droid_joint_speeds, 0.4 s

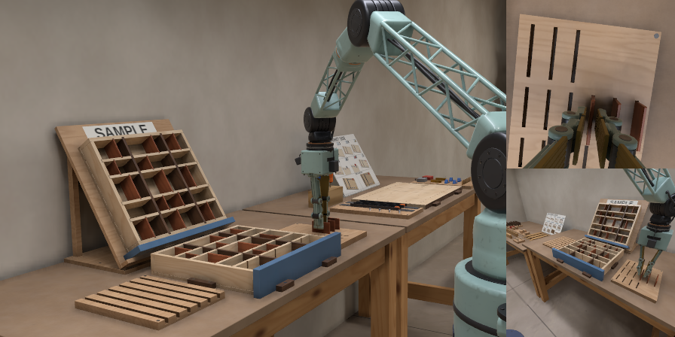R joints 39 57 72 0 51 -40, 774 -609 57, 0 0 -100, 1 -100 0, 16. Torso joints 149. Camera -177 1108 477, 58 -81 -12, -82 -58 -2

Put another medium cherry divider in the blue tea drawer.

[0.00, 0.00, 0.00, 0.00, 0.00, 0.00, 1.00, 0.000]
